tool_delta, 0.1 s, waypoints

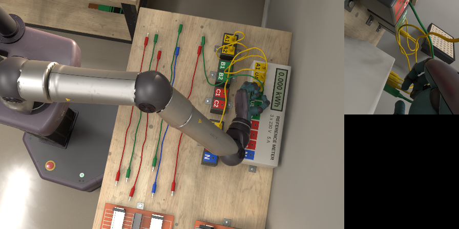R 266 1300 336, 84 18 51, -52 5 85, 9, tips 17 30 106, 18 64 107, 6 44 70, -10 41 61, -22 40 55. Base. Camera 1435, -1 98 20, 100 2 0

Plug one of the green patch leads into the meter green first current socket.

R496500500499500500498t500502500i500497500m500500503r500500504l501500503 B500500500
